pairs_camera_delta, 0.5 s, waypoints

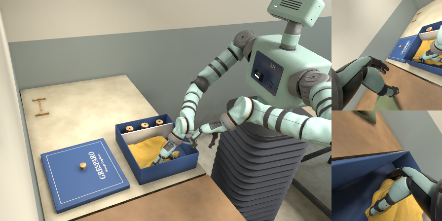R -7 242 1279, -14 80 59, -74 31 -60, 81, tips 13 -10 103, 18 89 104, 3 90 105. L 131 122 1020, -22 82 53, 97 12 22, 49, tips 12 -9 105, 18 -70 105, 3 -70 105. Base. Camera 923, 8 -83 -55

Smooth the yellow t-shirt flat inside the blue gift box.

R: position x=-1 y=-1 z=+3 rotation rx=+0.9 ry=-1.9 rz=+0.2 thumb thumb_x=+0 thumb_y=+0 thumb_z=+0 index index_x=+0 index_y=+0 index_z=+0 middle middle_x=+0 middle_y=+0 middle_z=+0 | L: grip=+1 thumb thumb_x=+0 thumb_y=+0 thumb_z=+0 index index_x=+0 index_y=+0 index_z=+0
